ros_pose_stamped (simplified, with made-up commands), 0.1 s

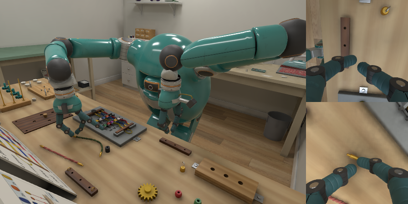R 548 -55 30, -5 4 -100, -74 67 6, 48, tips 0 -9 146, 12 8 146, -12 103 128. L 381 243 93, -7 0 -100, 100 0 -7, 48, tips 0 9 145, 12 -9 146, -12 -103 128. Base. Camera 851 517 434, -73 -54 -42, -60 80 4
right_pose: {position: {x: 0.5477, y: -0.0554, z: 0.0296}, orientation: {x: 0.408, y: -0.912, z: -0.027, w: 0.014}}
right_gripper: {position: 0.0477}
right_thumb: {thumb_x: 0.0000, thumb_y: -0.0091, thumb_z: 0.1457}
right_index: {index_x: 0.0115, index_y: 0.0079, index_z: 0.1463}
right_middle: {middle_x: -0.0115, middle_y: 0.1035, middle_z: 0.1284}
left_pose: {position: {x: 0.3812, y: 0.2430, z: 0.0933}, orientation: {x: -0.708, y: -0.706, z: 0.025, w: 0.023}}
left_gripper: {position: 0.0481}
left_thumb: {thumb_x: 0.0000, thumb_y: 0.0092, thumb_z: 0.1452}
left_index: {index_x: 0.0115, index_y: -0.0085, index_z: 0.1463}
left_middle: {middle_x: -0.0115, middle_y: -0.1034, middle_z: 0.1280}
base: {forward: 0.0000, left: 0.0000, turn_left: 0.000}

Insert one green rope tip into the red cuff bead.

right_pose: {position: {x: 0.5445, y: -0.0579, z: 0.0187}, orientation: {x: 0.408, y: -0.912, z: -0.030, w: 0.013}}
right_gripper: {position: 0.0482}
right_thumb: {thumb_x: 0.0000, thumb_y: -0.0086, thumb_z: 0.1451}
right_index: {index_x: 0.0115, index_y: 0.0084, index_z: 0.1470}
right_middle: {middle_x: -0.0115, middle_y: 0.1035, middle_z: 0.1286}
left_pose: {position: {x: 0.3814, y: 0.2429, z: 0.0932}, orientation: {x: -0.708, y: -0.706, z: 0.025, w: 0.023}}
left_gripper: {position: 0.0484}
left_thumb: {thumb_x: 0.0000, thumb_y: 0.0091, thumb_z: 0.1452}
left_index: {index_x: 0.0115, index_y: -0.0084, index_z: 0.1463}
left_middle: {middle_x: -0.0115, middle_y: -0.1035, middle_z: 0.1279}
